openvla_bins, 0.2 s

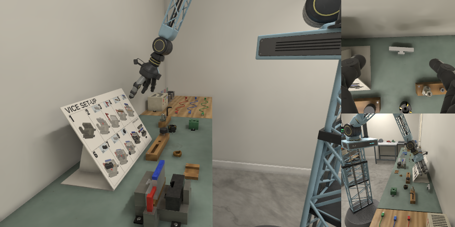R -176 -117 1091, -49 79 37, 28 -26 92, 120, tips 0 -73 176, 30 124 157, 0 70 178, -30 124 157. Base. Camera 401, 0 -96 -26

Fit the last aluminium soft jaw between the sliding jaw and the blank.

105 148 149 128 128 128 202 128 128 128 128 128 128 128 128 128 128 128 128 128 128 128
